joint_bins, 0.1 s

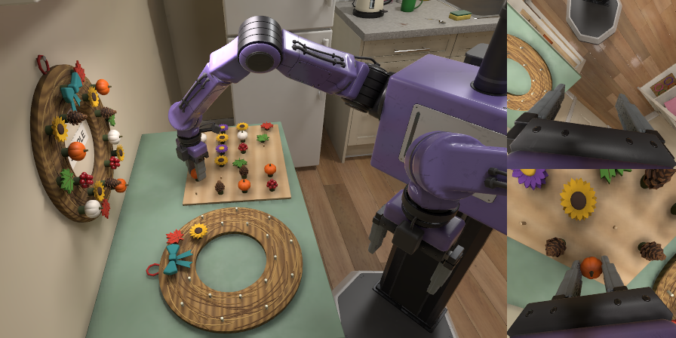R joints 126 23 -46 91 51 -50 -65, 373 -608 41, 0 0 -100, -5 100 0, 38. L joints 134 30 68 116 98 92 -133, 383 54 253, 0 0 -100, 0 100 0, 94. Torso joints 730. Base. Camera 769 146 738, -49 -59 -64, -74 67 -5

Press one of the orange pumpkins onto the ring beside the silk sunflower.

134 124 124 131 127 123 131 1 128 128 128 128 128 128 128 255 128 128 128 128
